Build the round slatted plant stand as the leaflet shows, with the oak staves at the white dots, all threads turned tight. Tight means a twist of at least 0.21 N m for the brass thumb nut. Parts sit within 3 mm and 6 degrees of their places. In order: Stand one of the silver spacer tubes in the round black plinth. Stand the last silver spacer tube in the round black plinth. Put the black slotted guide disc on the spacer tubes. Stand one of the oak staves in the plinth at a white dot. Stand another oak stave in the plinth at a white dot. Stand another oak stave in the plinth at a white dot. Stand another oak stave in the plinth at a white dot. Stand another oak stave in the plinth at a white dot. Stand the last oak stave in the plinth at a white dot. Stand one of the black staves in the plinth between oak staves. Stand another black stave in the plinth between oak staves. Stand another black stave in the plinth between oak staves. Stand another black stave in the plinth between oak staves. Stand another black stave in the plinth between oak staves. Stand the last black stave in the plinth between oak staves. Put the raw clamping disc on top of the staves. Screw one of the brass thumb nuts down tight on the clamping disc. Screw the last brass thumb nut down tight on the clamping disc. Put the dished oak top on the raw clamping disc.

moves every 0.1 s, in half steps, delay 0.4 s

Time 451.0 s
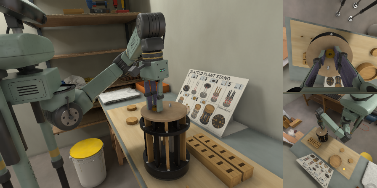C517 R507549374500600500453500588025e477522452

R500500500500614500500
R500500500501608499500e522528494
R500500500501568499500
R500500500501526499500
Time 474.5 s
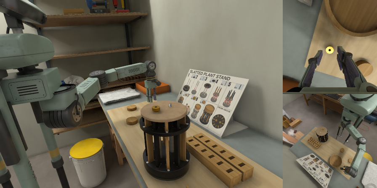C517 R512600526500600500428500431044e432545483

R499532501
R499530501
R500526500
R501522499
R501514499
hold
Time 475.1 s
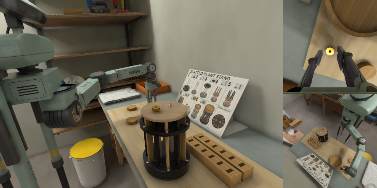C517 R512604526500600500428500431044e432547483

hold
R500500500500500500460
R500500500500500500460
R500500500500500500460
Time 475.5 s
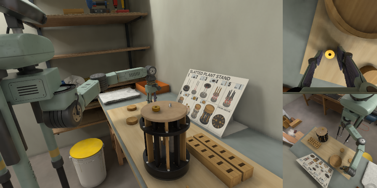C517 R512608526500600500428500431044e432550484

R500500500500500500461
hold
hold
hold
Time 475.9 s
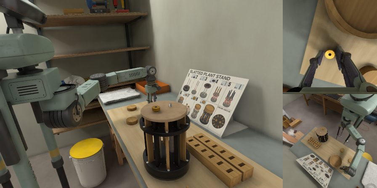C517 R512608526500600500428500431035e432550484

hold
hold
hold
hold
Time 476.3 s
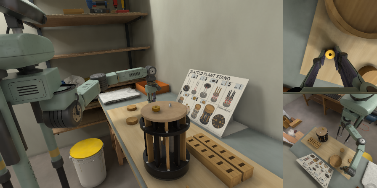C517 R512608526500600500428500431025e432550484

hold
R500476500
R500454497
R498436480500492500500
R495434459500482500500
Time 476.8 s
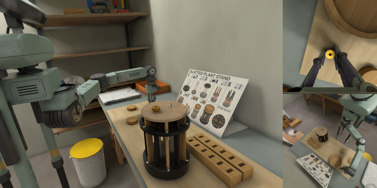C517 R512608526500600500428500431025e432550484

R492432432500468500500
R492436410499460501500
R492442402499456501500
R492440399497454500500
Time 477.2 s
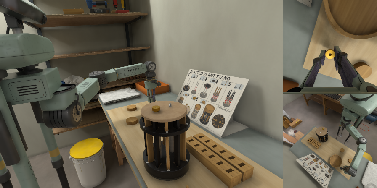C517 R512599524500600500430500428025e431546483

R492442402497454500500
R492440399497454500500
R492440399499454501500
R492440396499454501500
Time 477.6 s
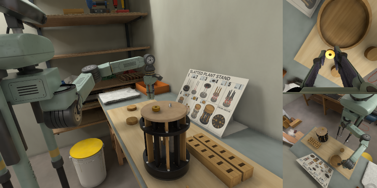C517 R510586506500600501453501412025e424537482

R492440399497456500500
R494440401497456500500e501466486
R494440398497454500500e512482492
R495444399497454503500e521494497
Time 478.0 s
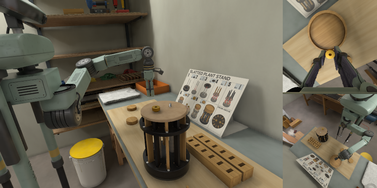C517 R508573485500600501484501401025e419527480

R499450395499454501500e527486491
R504454391499452501500e537486491
R508462387499452501500e542474484
R513470386497454500500e550476481
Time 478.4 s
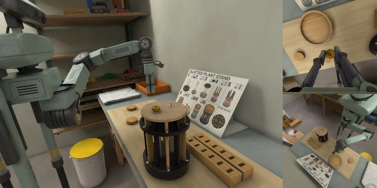C517 R506561464501600501516501401025e418519476

R517478388497456500500e559482482
R521482384497454500500e576498482
R522486388500454500500e585504480
R523486385500454500500e589504473
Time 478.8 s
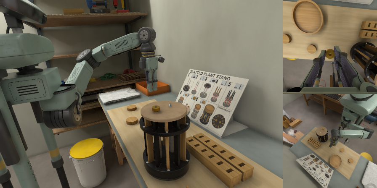C517 R507552442500600501548501412025e425516474

R521484386500454500500e585494463
R521484389497456500500e583492457
R523484385499454499500e586494449
R521486389499456499500e582494445
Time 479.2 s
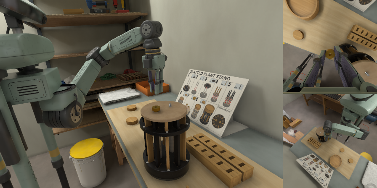C517 R511549418500600501574500433025e440514470

R519486396499458499500e578500443
R517488409499464499500e561492445
R513500437500474500500e534490461
R506508462500484500500
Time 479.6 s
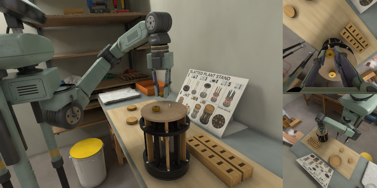C517 R516545394500600501592500460025e458512461

R502510485
R502504496497498500500
R500500500
hold
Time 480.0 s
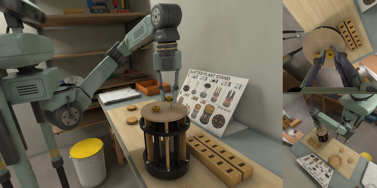C517 R519544378500600501598500482025e471510449

hold
hold
hold
R500500503
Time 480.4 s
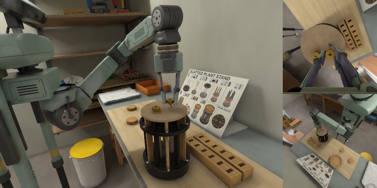C517 R519545376500600500599500484025e471510449

R501502507
R502502511
R502502511
R502502511501500499500
R501502513
R501502513
R502502511
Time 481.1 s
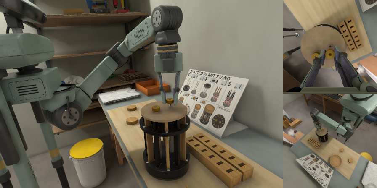C517 R519545378500600500599500483025e471510449

R502502509
R503504506
R500506503
R501506501
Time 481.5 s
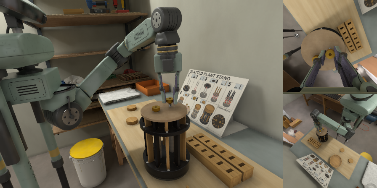C517 R520546380500600500599500483025e470511451

hold
R501502501
R499502501
R497502500
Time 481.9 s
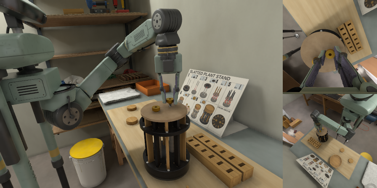C517 R520547381500600500599500483025e469511452

hold
R499500499
R500500497
R501500499
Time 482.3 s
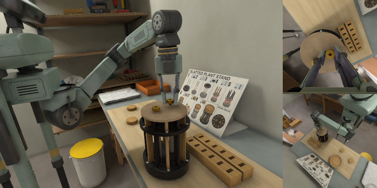C517 R520547381500600500599500483025e469512452

R501500501
R501502501
R499504501
R500508500
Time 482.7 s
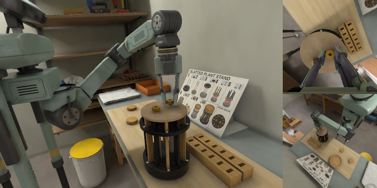C517 R520547381500600500599500483025e469512452

R500508500
hold
hold
R499502501500522500500
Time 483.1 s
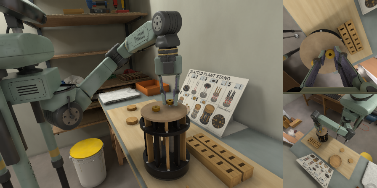C517 R520548381500600500599500483025e469512452

R499502501500548500500
R500502500500576500500
R500502500501596501500e534548502
R500502500501606501500
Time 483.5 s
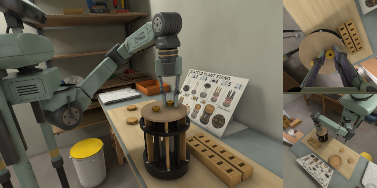C517 R520549381500600500598500482025e469512452

R500502500500608500500e517526501
R500502500500608500500e506510500
R500502500500608500500e501500499
R500502500501606501500e499498499
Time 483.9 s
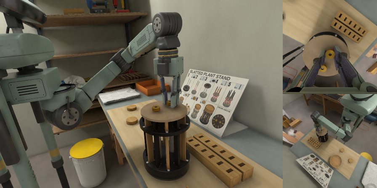C517 R520549381500600500573500432025e474519453

R501502499501606501500e501500499
R501502499500610500500e499496499
R501502499500608500500
R500502497500606500500e504504499
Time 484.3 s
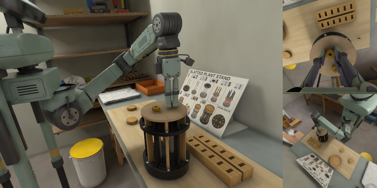C517 R520549382500600500505500400025e476522453

R500502497500606500500e501500499
R500502497500606500500e499496499
R500502497501606501500e499496499
R500502497500608500500e501500499
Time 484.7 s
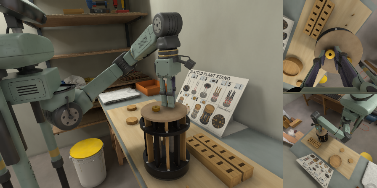C517 R520549382500600500433500425025e477523453

R499502499500606500500e497496500
R497502497500608500500e500500500
R497502497500608500500e500500500
R497502497501606501500e500498500
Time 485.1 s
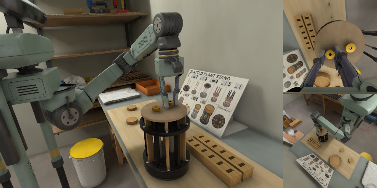C517 R520549381500600501400500492025e477522452

R497502497501606501500e501502499
R497502497501608501500e503504500
R496502498500608503500e504506499
R497502500501608501500e499498501
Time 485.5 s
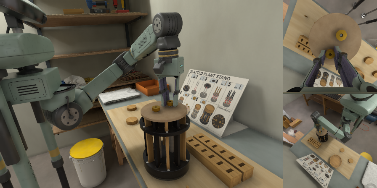C517 R520549381501600500423500564025e477522452

R497502500501606501500e500502500
R497502500501608501500e500500500
R497502500501600501500
R497502500501564501500
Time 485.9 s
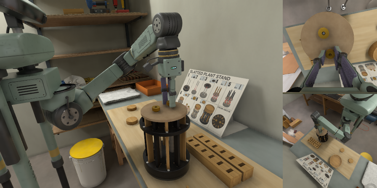C517 R520549381501600500490500599025e477523452

R497502500501526501500
hold
hold
R500502500501486501510
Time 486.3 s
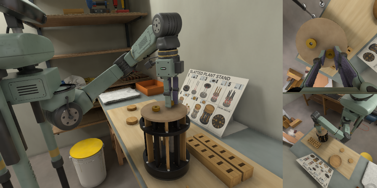C517 R520549381501600500558500581025e477524453

R500502500501466501500e487480501
R500502500500434500500
R500500500500406500500
R500498500500392500500
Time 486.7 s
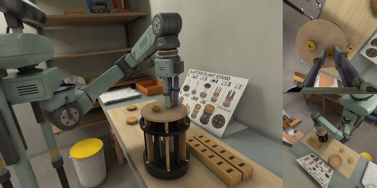C517 R520549381501600500562500579025e478525452

R500498500500390500500
R500498500499388499500e480474499
R501500501499388499500e499500501
R500500500500388500500e501502501
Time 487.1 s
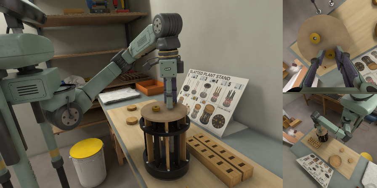C517 R520549381500600501514499599035e475519453

R500500500500390500500e500498500
R500500500500390500500e499498501
R500500500500388500500e500502500
R500500500500388500500e500502500
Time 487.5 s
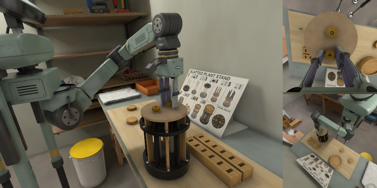C517 R520549381500600500439500579035e471514452

R500500500500390500500e500502500
R500500500500390500500e501502501
R500500500500388500500e501502501
R500500500501388499500e501502501
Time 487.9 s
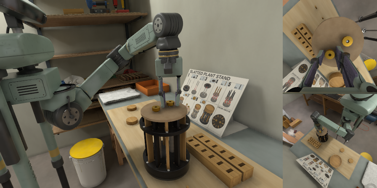C517 R520549381500600501401500510035e471514452

R500500500501388499500e494494500
R500500500499388499500e497498500
R500500500499388499500e501504501
R500500500500392500500e500498500
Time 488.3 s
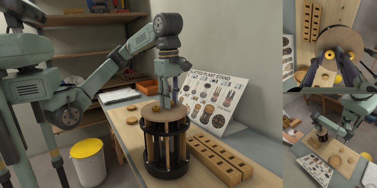C517 R520549381500600500423500436035e471514452

R500500500500390500500e501500499
R500500500500388500500e503504500
R500502500500390500500e500500500
R500500500500390500500e500500500
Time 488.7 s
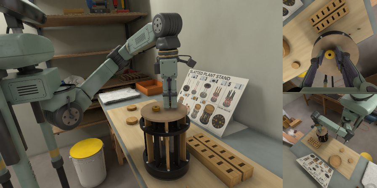C517 R520549381500600500492500400035e471514452

R500500500500390500500e497496500
R500500500500388500500e497496500
R500500500500392500484
R500500500500422500500e483478496
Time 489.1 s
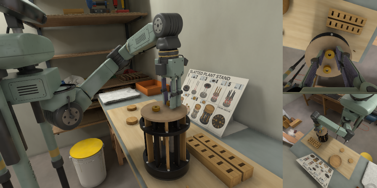C517 R520549381500600501566500425035e471514452

R500498500500454500500e497496500
R500500500500500500500
R500500500500538500500
R500500500500578500500e527540506
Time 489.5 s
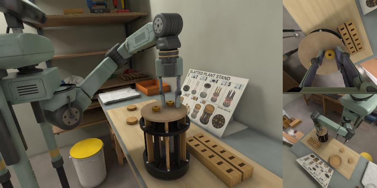C517 R520549381500600501600500492033e469512452

R500500500500602500500
R500500500500612500490
R501500499500614500500
R501500499499614501500e508514500
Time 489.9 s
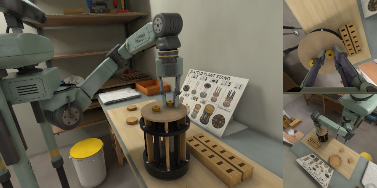C517 R520549381500600501599500485025e470513452

R501500499499614501500e500500500
R500500500500616500500e497496500
R500500500500616500500e500500500
R500500497500614500500e503506500
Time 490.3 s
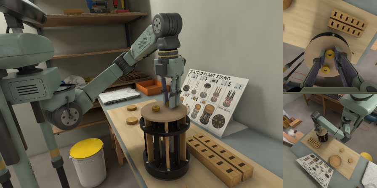C517 R520549381500600501558500419025e477522452

R500500497500616500500e500500500
R500500497500614500500e494490500
R499500499500614500500e497496500
R499500499500612500500e499498499
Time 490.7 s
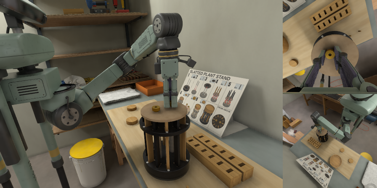C517 R520549381500600500479500402025e477522453

R499500499501616501500e501502499
R499500499500614500500e501500499
R499500499500616500500e500498500
R499500499500614500500e503502500
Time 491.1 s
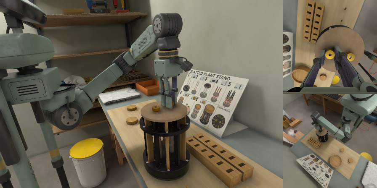C517 R520549381500600500415500448025e476522453

R499500499500614500500e500500500
R499500499501614501500e501502499
R499500499501614501500e501500499
R499500499500614500500e500500500
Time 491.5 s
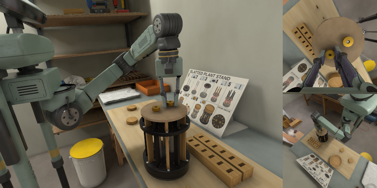C517 R520549381500600500404500527025e476522453

R500500500500612500500e499498501
R500500500501616501500e497496500
R500500500501614501500e504504499
R500500500501616501500e504506499
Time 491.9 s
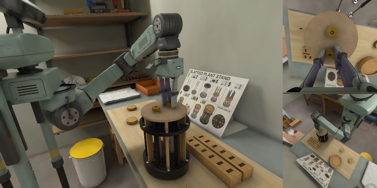C517 R520549381500600500454500589025e477523452

R500500500501606501500
R500500500500566500500
R500500500500526500500
hold
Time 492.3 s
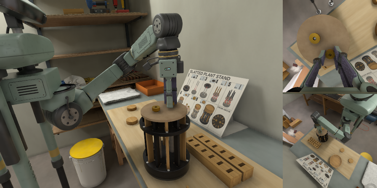C517 R520550381500600500535500594025e477523453

hold
R500496500500486500510e492484500
R500494500500468500500
R500494500501436499500
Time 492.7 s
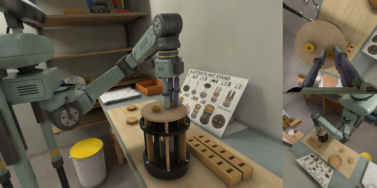C517 R520550381500600500569500573025e479526452

R500500500500406500500
R500500500500388500500
R500500500500386500500
R500498500499386499500e480472499
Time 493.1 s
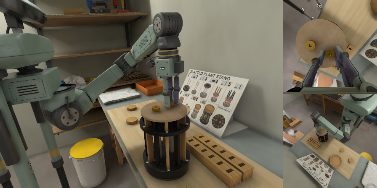C517 R520549381500600500557500582035e478524452

R500500500499388499500e493492501
R500500500499386499500e499500501
R500500500500386500500e501502499
R500500500500388500500e501502499
